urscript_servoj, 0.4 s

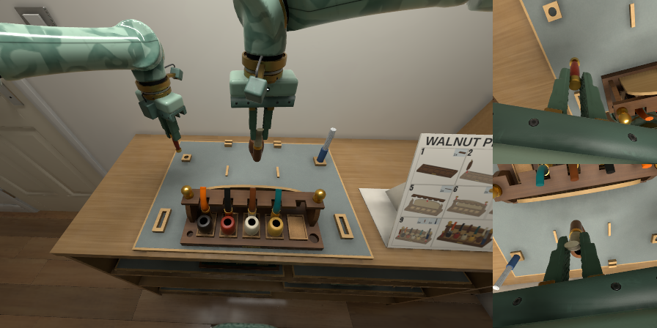R joints 136 9 -115 86 -80 92 33, 487 -14 266, 0 0 -100, -8 100 0, 14. L joints 122 35 -115 84 138 -96 43, 569 220 192, 1 0 -100, -50 -86 -1, 15. Torso joints 271. Base. Camera 173 3 505, 68 2 -73, 3 -100 0
servoj([2.3735, 0.1515, -2.0096, 1.5003, -1.3901, 1.6032, 0.5770]) # right
rq_move(222) # right
servoj([2.1287, 0.6050, -2.0009, 1.4617, 2.4055, -1.6788, 0.7435]) # left
rq_move(221) # left
set_torso([0.271])
set_base([0.000, 0.000, 0.0000])

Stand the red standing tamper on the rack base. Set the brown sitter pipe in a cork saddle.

servoj([2.3997, 0.1951, -2.0075, 1.5577, -1.3875, 1.6086, 0.2891]) # right
rq_move(255) # right
servoj([2.3368, 0.6841, -2.0417, 1.8135, 2.4993, -1.6824, 0.9678]) # left
rq_move(255) # left
